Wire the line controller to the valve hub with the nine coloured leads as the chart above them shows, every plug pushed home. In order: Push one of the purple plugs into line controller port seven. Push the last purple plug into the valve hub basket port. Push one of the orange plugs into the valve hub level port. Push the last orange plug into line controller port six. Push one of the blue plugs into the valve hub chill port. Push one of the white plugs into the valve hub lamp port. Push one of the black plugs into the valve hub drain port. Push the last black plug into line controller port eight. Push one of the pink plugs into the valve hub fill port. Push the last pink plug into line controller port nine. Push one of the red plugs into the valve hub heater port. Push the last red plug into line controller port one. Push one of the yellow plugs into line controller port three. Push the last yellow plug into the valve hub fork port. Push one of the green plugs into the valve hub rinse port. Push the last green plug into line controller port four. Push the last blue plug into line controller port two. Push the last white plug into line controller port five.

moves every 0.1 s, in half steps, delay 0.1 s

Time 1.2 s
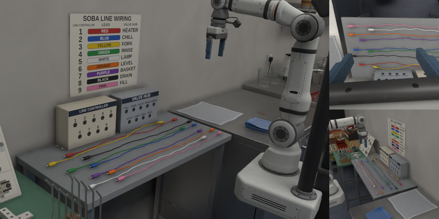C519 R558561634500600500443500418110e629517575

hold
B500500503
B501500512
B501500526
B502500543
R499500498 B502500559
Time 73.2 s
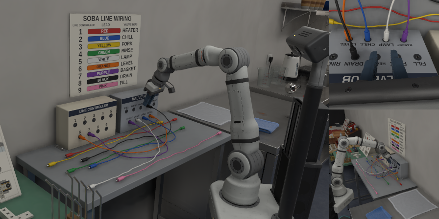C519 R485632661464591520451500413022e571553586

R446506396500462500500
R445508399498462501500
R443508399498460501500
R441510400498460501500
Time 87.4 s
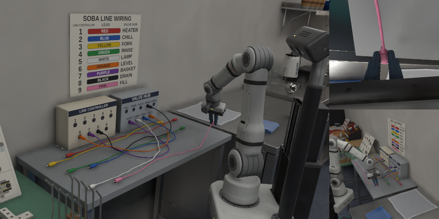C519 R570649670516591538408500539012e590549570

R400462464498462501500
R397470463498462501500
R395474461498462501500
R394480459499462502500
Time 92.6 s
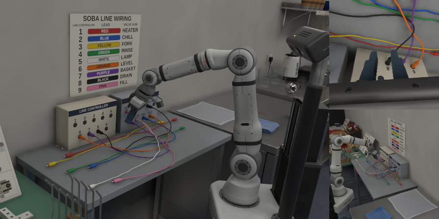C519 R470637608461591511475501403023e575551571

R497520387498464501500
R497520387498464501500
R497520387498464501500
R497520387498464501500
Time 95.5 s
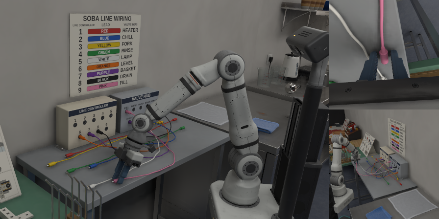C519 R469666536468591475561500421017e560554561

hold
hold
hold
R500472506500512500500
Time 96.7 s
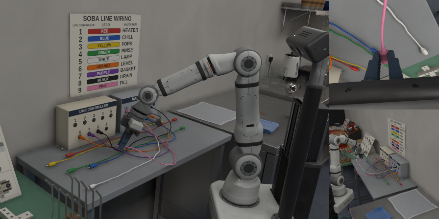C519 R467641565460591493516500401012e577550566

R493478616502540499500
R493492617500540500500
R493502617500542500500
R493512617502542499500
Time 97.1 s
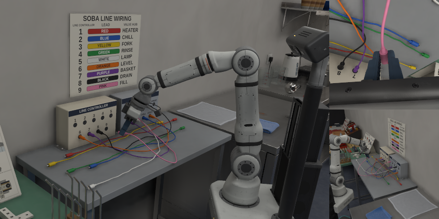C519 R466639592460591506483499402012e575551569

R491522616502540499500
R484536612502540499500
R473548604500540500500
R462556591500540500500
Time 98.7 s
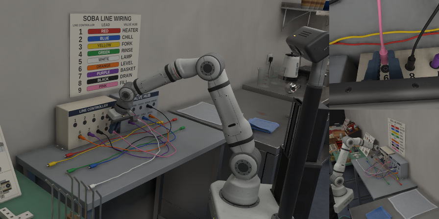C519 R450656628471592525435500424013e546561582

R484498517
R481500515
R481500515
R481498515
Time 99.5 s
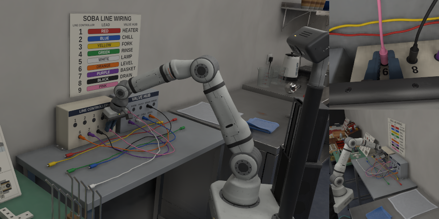C519 R447656631472593525435500424013e542564585

hold
hold
R496498501501500502510
R498498501
hold
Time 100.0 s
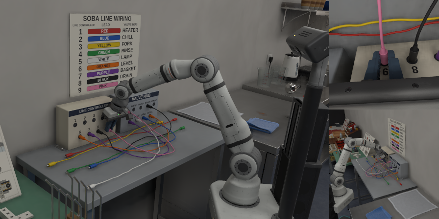C519 R446656632471592525435500424020e543564585

R501500498
R505496497
R511476493
R521452493
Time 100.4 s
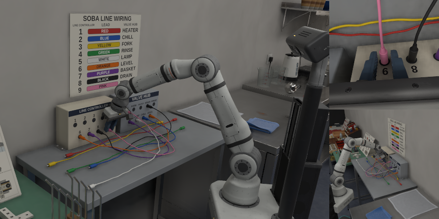C519 R447654631470592525435500424023e544563584

R538430496500510500500
R553422505500520500500
R565426520500528500500
R575436534500532500500
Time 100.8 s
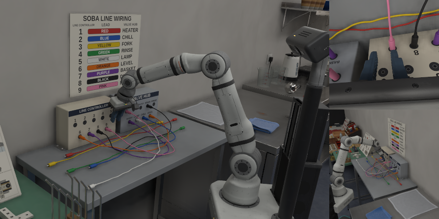C519 R457639632473592529426500432023e555557580

R581450549500534500500
R581460557502536499500
R581470566502536499500
R580478570499536498500
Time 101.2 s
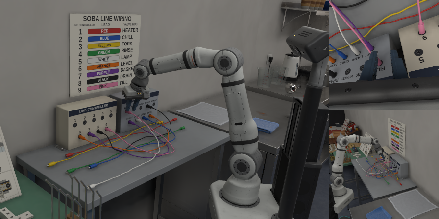C519 R474630643481592535412500453023e565554579

R579484572499534498500
R577488575500534500500
R575492575502536499500
R576494577502536499500
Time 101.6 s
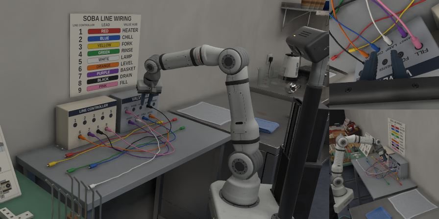C519 R491628659490592538403499477023e569553582

R573498580502534499500
R571502583502534499500
R569508583499536498500
R565516584499536498500
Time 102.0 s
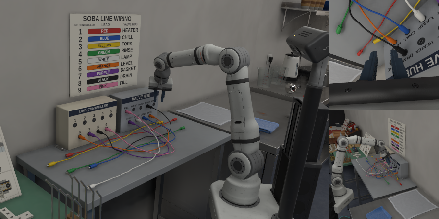C519 R507628678502592539400500505023e569554588

R561524585502534499500
R559532584502534499500
R553540583502534499500
R546550583502536499500
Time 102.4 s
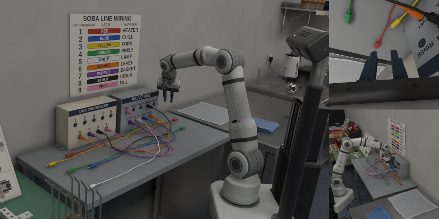C519 R518634694511592538404500527023e566558598

R541560578502536499500
R536568573502534499500
R529574563500534500500
R521576550500534500500
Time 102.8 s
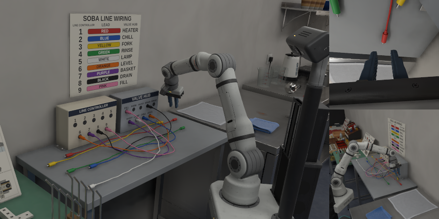C519 R526648709520592535414500550023e561567613

R514568531502530499500
R506552515502524499500
R502526506502514499500
hold
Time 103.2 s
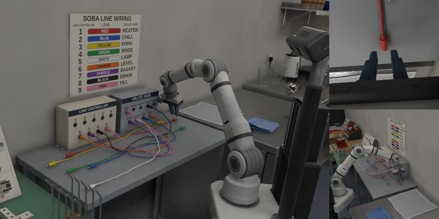C519 R528660713526591531424500565023e558573620

hold
hold
R499514498
R499526498
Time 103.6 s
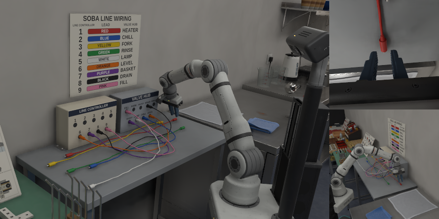C519 R528660713526591531424500565023e558573621

R500530500
R500526500
R500518500
R500510500
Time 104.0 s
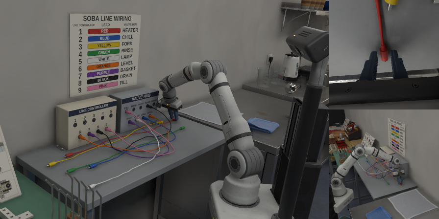C519 R527666713527591531424500565023e557574622

R500504500
hold
R500500500500500500477
hold
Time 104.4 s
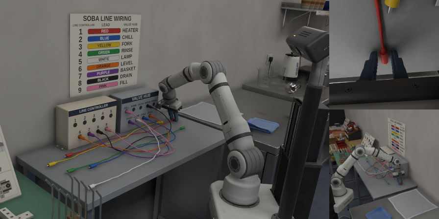C519 R527667713527591531424500565023e557575622

hold
hold
hold
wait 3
R501478498500488500500
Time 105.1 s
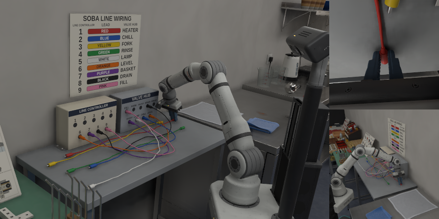C519 R527667713527591531424500565013e557575622

R501456496500478500500
R501432489500470500500
R499424482500466500500
R500422467500462500500
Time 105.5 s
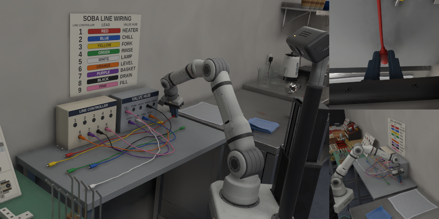C519 R527657712521591535414500551013e561568615

R500424452500462500500
R497436441498462501500
R494446431498462501500
R491458424500462500500
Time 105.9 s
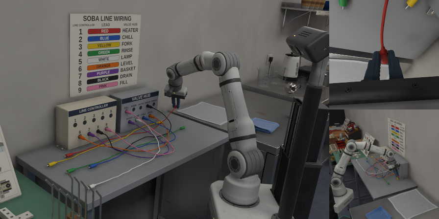C519 R527642701510591539403500526013e569558601

R485464419500464500500
R479468419499464498500
R472468423498462499500
R464468427498462501500
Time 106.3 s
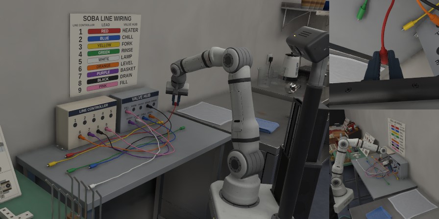C519 R523634685500591541400500499013e576553586

R455468431498462501500
R447468437500462500500
R440468443500462500500
R432474454498464501500
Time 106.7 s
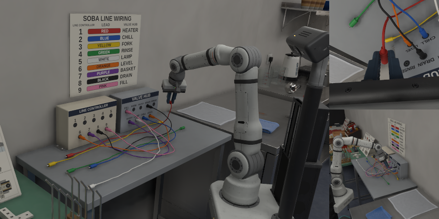C519 R514628671489591540404501471013e580551579

R426484463498462501500
R425512482500462500500
R432538499501462502500
R445558512501462502500
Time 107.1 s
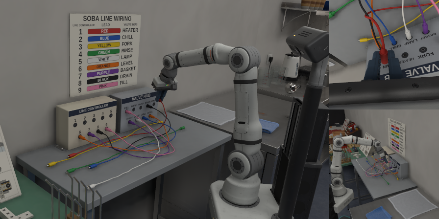C519 R499627665479591535415501447013e575552581

R459564517501464502500
R473554517500468500500
R483540513500474500500
R491520506500484500500
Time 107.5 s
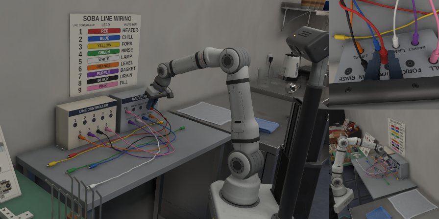C519 R491639668471591528431500427013e569554588

hold
R501500502
hold
hold
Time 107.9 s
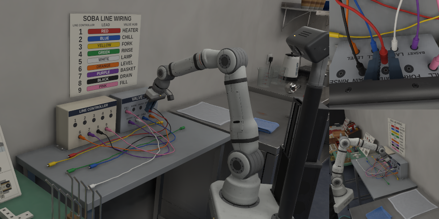C519 R490641668469591527435500424013e569555589

hold
R489498507
R481500515501500502500
R478502518
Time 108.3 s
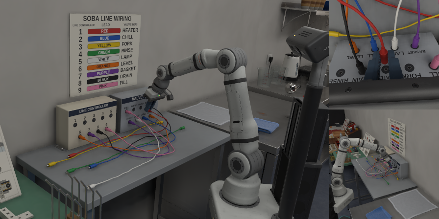C519 R488641670469591527435500424013e567555591

R480500518
R481498515
R481498515
R483500515
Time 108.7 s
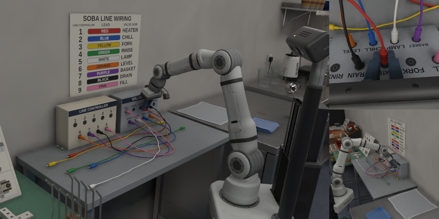C519 R485641673469591527435500424013e564557594

R479500516
R481500515
hold
R491500506
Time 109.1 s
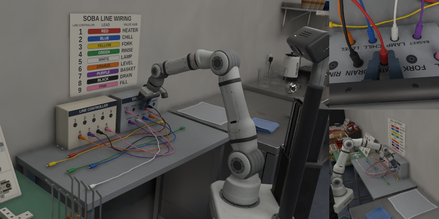C519 R483641674470592526435500424013e562558595

R495500503
hold
hold
R496500501502500501510
hold
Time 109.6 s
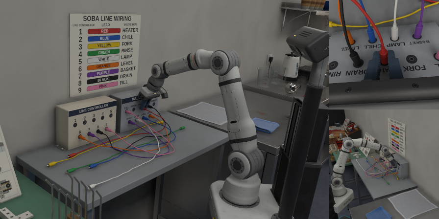C519 R483641674469591526435500424013e563558595

R498500501
R501498498
R510476489
R514454476500498500500
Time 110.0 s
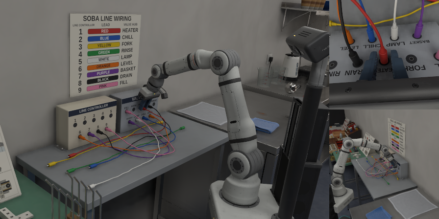C519 R483640674469591527435500424023e564557593

R511436454500488500500
R502436435501476498500
R485454417501468496500
R468476407500462494500
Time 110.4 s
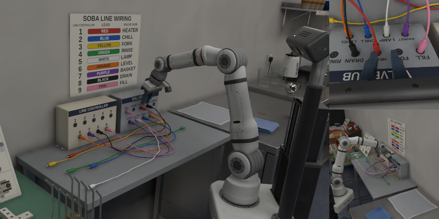C519 R484628664467591524444501417023e570553585

R454496404501460496500
R449510406503460495500
R445520409503460497500
R440524412503460497500
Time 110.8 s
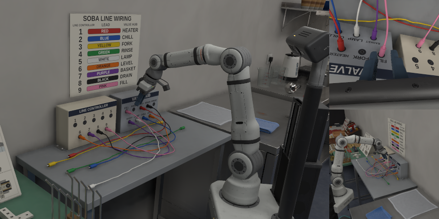C519 R475628644464592516469505405023e569553580

R438526413501460498500
R438526413503460497500
R437526415503460497500
R435526418503460497500
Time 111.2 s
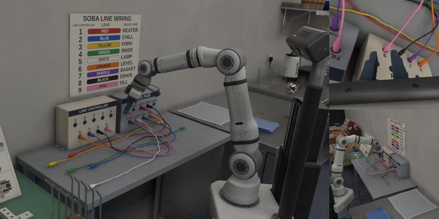C519 R462633625463593508498508400023e563554579

R435526418503460497500
R433526418504460499500
R432526421504460499500
R430526423504460499500
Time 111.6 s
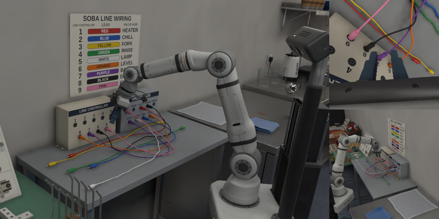C519 R446639606464593499530511405023e553558578

R430526423504462499500
R428526424504462501500
R427530426504460501500
R426534428504460501500
